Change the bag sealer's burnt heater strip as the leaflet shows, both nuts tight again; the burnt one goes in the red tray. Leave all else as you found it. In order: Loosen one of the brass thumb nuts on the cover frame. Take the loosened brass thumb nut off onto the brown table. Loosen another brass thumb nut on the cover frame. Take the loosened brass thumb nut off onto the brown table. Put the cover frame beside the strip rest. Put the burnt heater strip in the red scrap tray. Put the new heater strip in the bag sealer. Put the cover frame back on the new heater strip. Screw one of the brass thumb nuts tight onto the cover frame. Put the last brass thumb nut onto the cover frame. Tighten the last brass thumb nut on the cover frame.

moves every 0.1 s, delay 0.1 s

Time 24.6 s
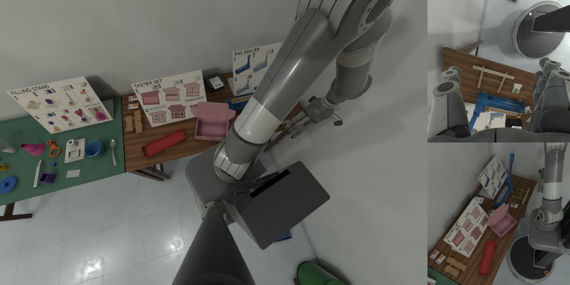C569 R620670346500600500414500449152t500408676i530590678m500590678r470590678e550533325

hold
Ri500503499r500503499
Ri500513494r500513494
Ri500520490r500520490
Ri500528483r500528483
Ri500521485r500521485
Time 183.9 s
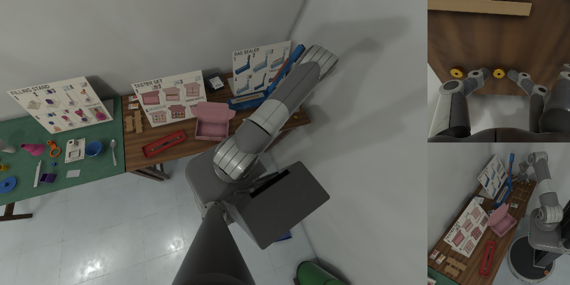C569 R642724412520598505473500596037t500468676i530624658m500529678r470625657e582588354

Rt500504500i500501499m500496500
hold
Rt500505500m500496500
Rt500505500m500496500
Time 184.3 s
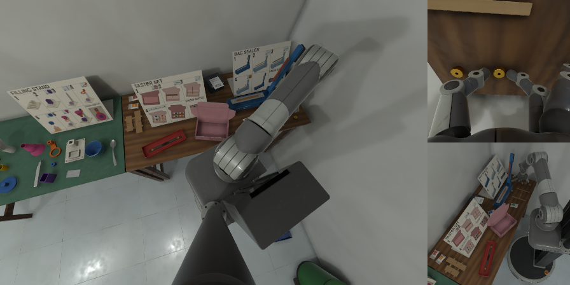C569 R642724412520598505473500596032t500470676i530623659m500526678r470625657e582588354

Rt500505500m500496500
Rt500505500m500496500
Rt500505500
Rt500503499m500496499r500499501
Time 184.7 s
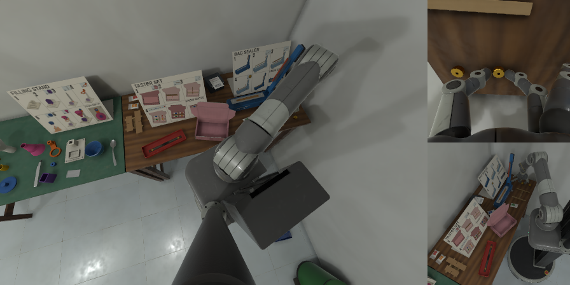C569 R642724412520598505473501596025t500473676i530623659m500522678r470625657e582588354

Rt500508498i500499501m500490497r500494505
Rt500512496i500495504m500484494r500493506
R499501500t500512496i500491507m500484494r500492506
R499497500t500512496i500491507r500492506
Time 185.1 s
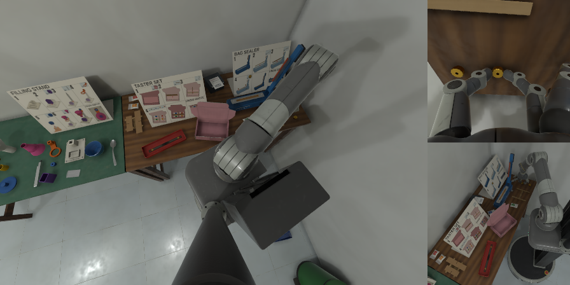C569 R642724412520598505473500596020t500475675i530618663m500519677r470618662e582588354

R499492501i500492506r500492506
R500488500t500507498i500492505m500490497r500492505
R500488500t500504499i500493505m500494499r500492505
Ri500494503m500494498r500492505
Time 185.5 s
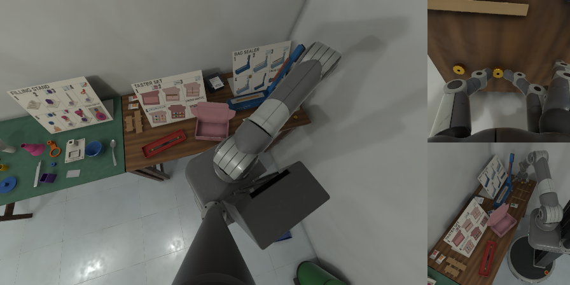C569 R642721412520598506473500596020t500476675i530609670m500519677r470609668e581586353

R500498500i500496502r500492505
Ri500499500r500492505
Ri500497501r500495503
R499498500
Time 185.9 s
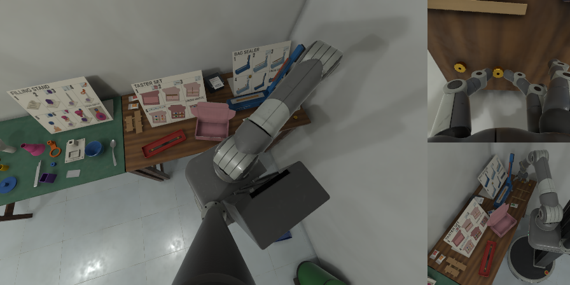C569 R641720412520598506473500596021t500475676i530604672m500520678r470600674e581585353

R499490499500497499500i500496502
R498478498500494499500
R495466493500492500500t500505499i500497501m500493498
R491460488500491500500t500506498i500496502m500491497r500499500
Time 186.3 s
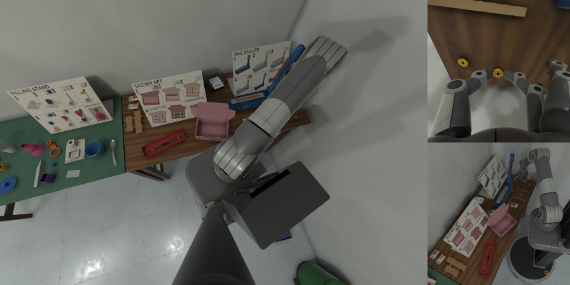C569 R641713411520598507467500594021t500475676i530600674m500520678r470599675e580580351

R486461482500490500500t500507498m500489496
R480464477499488500500t500508497i500497501m500488495r500498501
R476468471499488500500t500509497i500498501m500487495r500497501
R472472469500488501500t500510497m500486495
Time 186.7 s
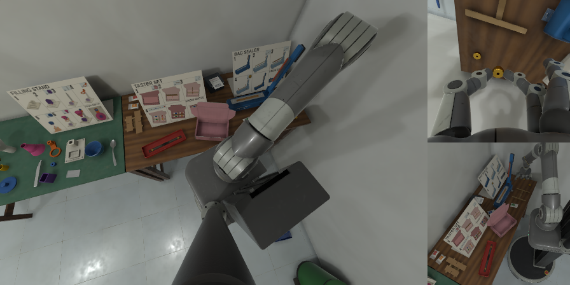C569 R632694401520597511449501586020t500476675i530595676m500519677r470597676e575557338

R469477470500487501500m500485494
R466482476499487501500t500511496i500499500m500484494
R463488484499488501500
R463493492499488501500t500510497m500485495
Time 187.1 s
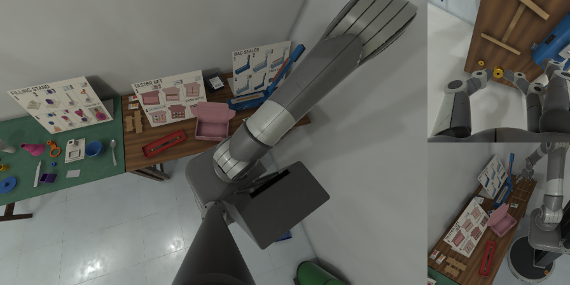C569 R617686390517597515433500574020t500476675i530594676m500519677r470595676e569544327

R461498500499489501500
R460503507499490501500
R457507514499491501500t500508498m500488496
R456510519499493501500t500504499i500500501m500493498r500499500
